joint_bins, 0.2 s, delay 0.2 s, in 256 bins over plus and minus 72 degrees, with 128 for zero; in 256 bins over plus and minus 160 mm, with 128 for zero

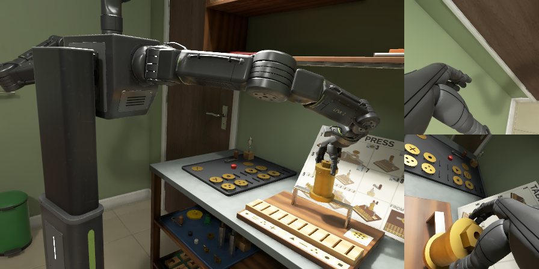R joints 84 91 -104 64 139 -63 -84, 389 -603 1029, 0 0 -100, 77 64 0, 70, tips 13 -2 104, 20 81 105, 6 81 105, -8 34 55, -18 33 49. L joints 116 130 -84 117 76 -64 10, 293 608 1242, 31 14 -94, -85 -40 -34, 81, tips 13 10 103, 18 -89 104, 3 -90 105, -11 -90 102, -24 -88 86. Torso joints 843. Base. Camera -476 -767 1304, 78 58 -24, 61 -79 6

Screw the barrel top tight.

128 128 128 128 128 128 128 144 128 130 128 128 125 128 128 125 128 128 128 128 128 128 128 128 128 128 128 128 128 128 255 128 128 128 128 128 128 128 128 128 128 128 128 128 128 128 128 128 128 128
